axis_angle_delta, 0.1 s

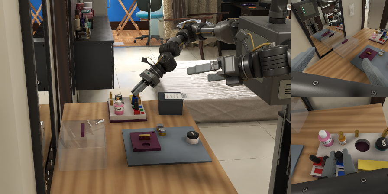R 550 -327 945, 77 19 -62, 23 -97 -1, 16. L 460 394 1244, 71 -62 -32, -70 -61 -38, 110. Base. Camera 801 1455 1577, -16 -93 -34, -99 16 1

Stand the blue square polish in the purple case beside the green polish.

right position: -0.1 0.0 -0.7; rotation: 0.02 -0.59 0.81 0.2; gripper: 1.0
left position: 0.0 0.0 0.0
base: 0.0 0.0 0.0
